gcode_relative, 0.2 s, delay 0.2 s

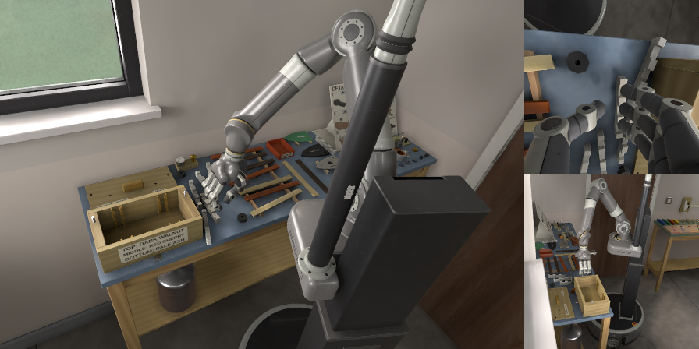R 318 360 69, -8 19 -98, -38 90 20, 20, tips 0 -22 175, 30 21 178, 0 21 178, -30 21 178. Base. Camera -500 416 866, 75 -17 -63, -13 -99 11

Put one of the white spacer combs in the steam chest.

G91 G1 X45.0 Y6.5 Z-0.1 A0.0 B0.2 C-2.2 S20.4
